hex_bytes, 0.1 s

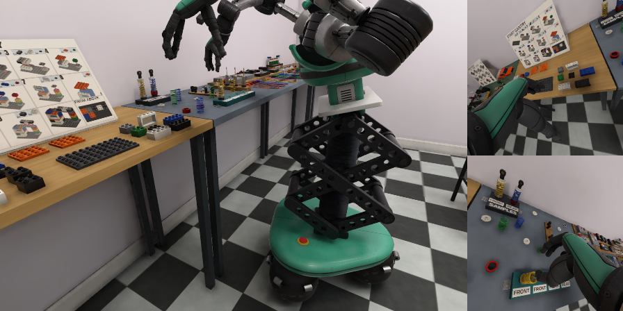R -82 97 1086, 0 100 1, -53 -1 85, 39, tips 15 20 124, 24 74 125, 7 74 125, -10 40 66, -22 39 59. L -85 21 633, 1 100 1, 99 -1 -11, 96, tips 15 12 123, 21 -106 124, 4 -106 125, -13 -107 122, -28 -104 102. Base. Camera 1042, -1 41 91, 100 3 0

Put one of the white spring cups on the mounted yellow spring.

8598F485E800800800981800800800800800800800800800800800800800800800800800800800800800000800800800800800800800800800800800800800800800800800800
